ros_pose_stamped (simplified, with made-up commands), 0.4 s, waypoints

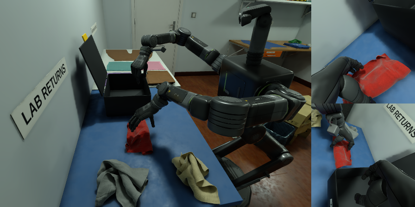R 545 -218 195, -1 0 -100, 64 77 0, 24, tips 15 20 124, 15 74 125, 6 44 74, -10 40 66, -21 39 60. L 562 21 57, 0 1 -100, -100 1 0, 88, tips 15 4 125, 21 -98 126, 4 -101 125, -13 -101 122, -28 -101 104. Base. Camera 643 629 577, -19 -82 -53, -98 19 5
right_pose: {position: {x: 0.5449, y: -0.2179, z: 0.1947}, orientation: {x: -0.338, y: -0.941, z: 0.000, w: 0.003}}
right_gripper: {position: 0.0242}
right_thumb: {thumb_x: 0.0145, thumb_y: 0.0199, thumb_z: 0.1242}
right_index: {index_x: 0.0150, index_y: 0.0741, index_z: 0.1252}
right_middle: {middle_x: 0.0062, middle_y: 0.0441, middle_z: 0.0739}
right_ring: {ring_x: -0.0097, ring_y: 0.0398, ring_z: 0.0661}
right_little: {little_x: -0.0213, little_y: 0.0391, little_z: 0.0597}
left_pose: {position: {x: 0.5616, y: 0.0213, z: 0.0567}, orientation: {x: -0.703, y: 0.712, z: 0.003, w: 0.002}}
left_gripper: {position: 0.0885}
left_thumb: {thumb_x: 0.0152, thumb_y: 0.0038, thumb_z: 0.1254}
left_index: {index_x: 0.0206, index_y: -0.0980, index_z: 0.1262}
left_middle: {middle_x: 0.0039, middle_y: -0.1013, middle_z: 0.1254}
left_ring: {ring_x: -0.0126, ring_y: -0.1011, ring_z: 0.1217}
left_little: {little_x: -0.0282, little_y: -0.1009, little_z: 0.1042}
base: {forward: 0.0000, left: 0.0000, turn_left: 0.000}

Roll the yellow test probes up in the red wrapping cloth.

right_pose: {position: {x: 0.5447, y: -0.2175, z: 0.1945}, orientation: {x: -0.338, y: -0.941, z: 0.000, w: 0.003}}
right_gripper: {position: 0.0243}
right_thumb: {thumb_x: 0.0147, thumb_y: 0.0197, thumb_z: 0.1242}
right_index: {index_x: 0.0149, index_y: 0.0735, index_z: 0.1252}
right_middle: {middle_x: 0.0062, middle_y: 0.0441, middle_z: 0.0736}
right_little: {little_x: -0.0207, little_y: 0.0393, little_z: 0.0593}
left_pose: {position: {x: 0.5622, y: 0.0138, z: 0.0313}, orientation: {x: -0.706, y: 0.708, z: 0.002, w: 0.002}}
left_gripper: {position: 0.0854}
left_thumb: {thumb_x: 0.0153, thumb_y: -0.0001, thumb_z: 0.1257}
left_index: {index_x: 0.0211, index_y: -0.0959, index_z: 0.1262}
left_middle: {middle_x: 0.0039, middle_y: -0.0987, middle_z: 0.1254}
left_ring: {ring_x: -0.0127, ring_y: -0.1006, ring_z: 0.1217}
left_little: {little_x: -0.0282, little_y: -0.1008, little_z: 0.1045}
